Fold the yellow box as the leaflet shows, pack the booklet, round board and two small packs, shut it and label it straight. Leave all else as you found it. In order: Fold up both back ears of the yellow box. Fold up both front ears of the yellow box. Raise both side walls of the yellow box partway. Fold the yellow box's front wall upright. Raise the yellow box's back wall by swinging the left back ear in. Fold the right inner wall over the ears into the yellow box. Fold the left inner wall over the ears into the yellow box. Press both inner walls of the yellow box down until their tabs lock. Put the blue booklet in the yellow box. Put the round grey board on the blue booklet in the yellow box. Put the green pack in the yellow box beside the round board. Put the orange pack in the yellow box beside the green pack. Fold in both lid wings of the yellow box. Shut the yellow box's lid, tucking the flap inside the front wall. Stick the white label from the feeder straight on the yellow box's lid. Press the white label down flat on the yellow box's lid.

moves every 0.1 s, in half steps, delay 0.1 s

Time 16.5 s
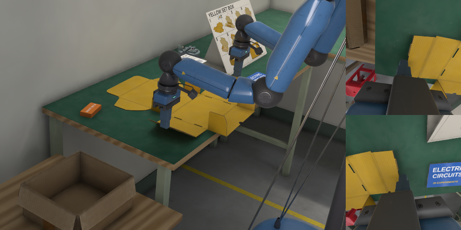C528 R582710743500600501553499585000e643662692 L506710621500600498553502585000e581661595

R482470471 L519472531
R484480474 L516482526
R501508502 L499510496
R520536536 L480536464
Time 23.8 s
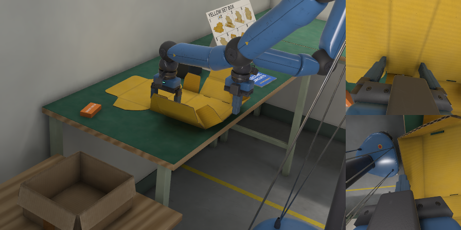C528 R571711657502600499415502552000e646663675 L506724680500600500585500447091e561642628

R527516480 L507516496
R527516480501500504500 L507514496
R507504496504500507500 L505512495
R483492510506500510540
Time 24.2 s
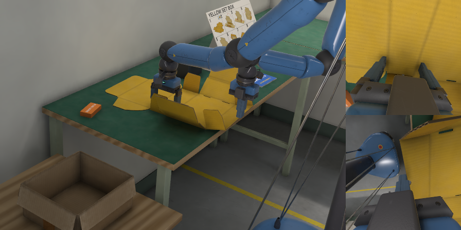C528 R576714654500600500415500553000e652664676 L506724680500600500585500447091e562643627

R471490518504500509540
R471492518504500507540
R483496510503500505539
hold
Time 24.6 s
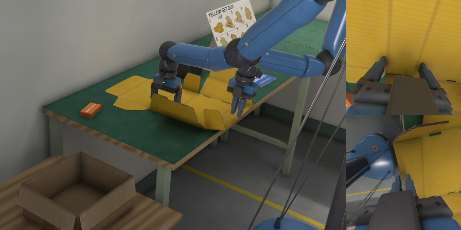C528 R571713657493600504415492552022e651664676 L506724680500600500585500447091e562643627

hold
hold
hold
hold
R501532502505500505500
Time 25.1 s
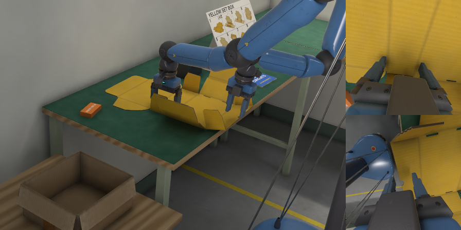C528 R571712657492600504415491552046e651664676 L506724680500600500585500447091e562643627

R501558502507500512500
R501550502506500510500
R498528501503500507500
R493512504
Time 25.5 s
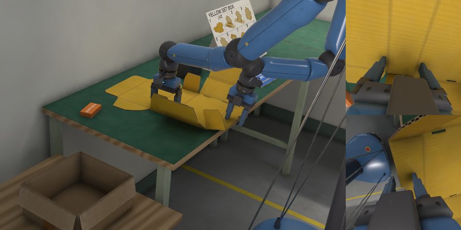C528 R571722657486599508416484552046e655664677 L506724680500600500585500447091e562643627

R488502507
R488490507503502503500
R491480504504502507500
R493470504506500512500
